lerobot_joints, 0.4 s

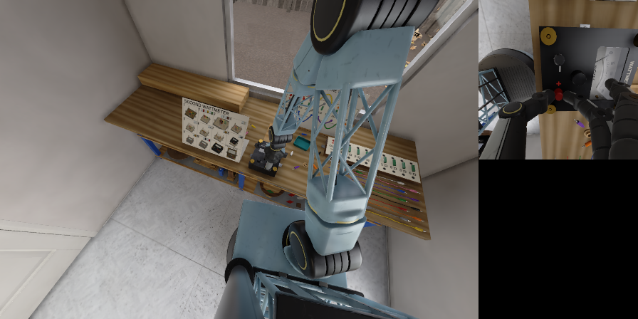R joints -21 30 -3 139 0 8 32, 465 127 853, 4 -1 -100, 97 -23 4, 13, tips 0 -18 176, 30 94 176, 0 18 178, -30 106 172. Torso joints 528. Base. Camera 5 216 1661, 48 10 -87, 20 -98 0
{"j1.pos": -21.0, "j2.pos": 30.5, "j3.pos": -2.9, "j4.pos": 139.4, "j5.pos": -0.3, "j6.pos": 8.2, "j7.pos": 31.9, "grip.pos": 8, "thumb_x.pos": 0.0, "thumb_y.pos": -18.2, "thumb_z.pos": 175.6, "index_x.pos": 30.3, "index_y.pos": 94.1, "index_z.pos": 175.9, "middle_x.pos": 0.0, "middle_y.pos": 18.0, "middle_z.pos": 177.8, "ring_x.pos": -30.3, "ring_y.pos": 105.7, "ring_z.pos": 171.8, "t1.pos": 527.6, "forward.pos": 0.0, "left.pos": 0.0, "turn_left.pos": 0.0}

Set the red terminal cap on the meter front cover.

{"j1.pos": -20.9, "j2.pos": 30.1, "j3.pos": -2.9, "j4.pos": 139.4, "j5.pos": -0.3, "j6.pos": 8.5, "j7.pos": 31.8, "grip.pos": 10, "thumb_x.pos": 0.0, "thumb_y.pos": -20.2, "thumb_z.pos": 175.7, "index_x.pos": 30.3, "index_y.pos": 94.2, "index_z.pos": 175.8, "middle_x.pos": 0.0, "middle_y.pos": 19.7, "middle_z.pos": 177.9, "ring_x.pos": -30.3, "ring_y.pos": 106.6, "ring_z.pos": 171.7, "t1.pos": 527.6, "forward.pos": 0.1, "left.pos": 0.0, "turn_left.pos": 0.0}
